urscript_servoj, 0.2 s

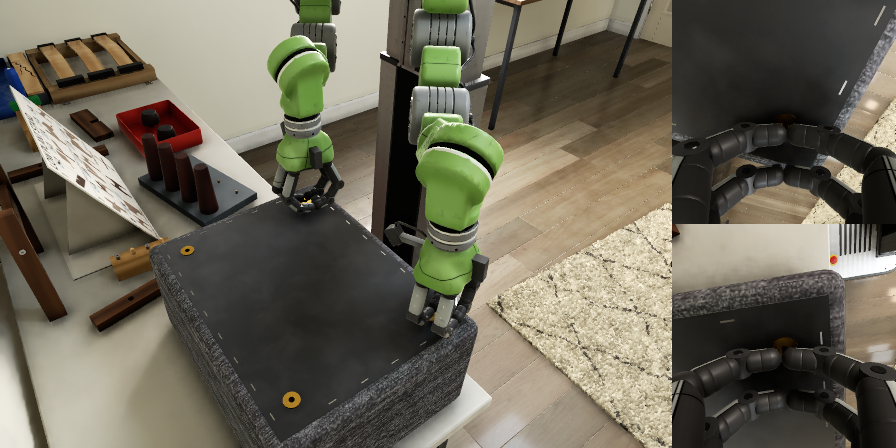R joints -53 22 31 58 130 138 8, 397 233 196, 1 7 -100, -99 13 0, 0, tips 18 -9 131, 18 7 131, -18 9 130, -18 -6 130. L joints 48 6 47 62 117 146 90, 388 562 196, -2 7 -100, -95 -31 0, 0, tips 18 9 131, 18 -6 131, -18 -7 131, -18 7 131. Torso joints 752. Base. Camera 769 845 744, -44 -63 -64, -82 58 0
servoj([-0.9191, 0.3831, 0.5497, 1.0100, 2.2631, 2.4072, 0.1443]) # right
rq_move(255) # right
set_thumb([0.018, -0.009, 0.131]) # right
set_index([0.018, 0.007, 0.131]) # right
set_middle([-0.018, 0.009, 0.130]) # right
set_ring([-0.018, -0.006, 0.130]) # right
servoj([0.8385, 0.0986, 0.8119, 1.0841, 2.0506, 2.5559, 1.5658]) # left
rq_move(255) # left
set_thumb([0.018, 0.009, 0.131]) # left
set_index([0.018, -0.006, 0.131]) # left
set_middle([-0.018, -0.007, 0.131]) # left
set_ring([-0.018, 0.007, 0.131]) # left
set_torso([0.752])
set_base([0.000, 0.000, 0.0000])

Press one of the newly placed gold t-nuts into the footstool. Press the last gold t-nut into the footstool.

servoj([-0.9206, 0.3815, 0.5482, 1.0119, 2.2645, 2.4053, 0.1472]) # right
set_thumb([0.018, -0.005, 0.131]) # right
set_index([0.018, 0.005, 0.131]) # right
set_middle([-0.018, 0.005, 0.130]) # right
set_ring([-0.018, -0.004, 0.130]) # right
set_thumb([0.018, 0.009, 0.130]) # left
set_index([0.018, -0.005, 0.130]) # left
set_middle([-0.018, -0.006, 0.130]) # left
set_ring([-0.018, 0.006, 0.130]) # left
set_base([0.000, 0.000, -0.0004])
